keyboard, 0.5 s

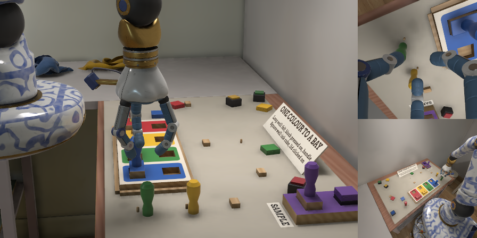R -64 374 923, 0 100 0, 68 0 73, 40, tips 0 -28 147, 24 14 146, -25 14 147. Base. Camera 507, 0 33 94, 100 0 0

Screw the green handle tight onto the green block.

> d6 f25 s29 q16
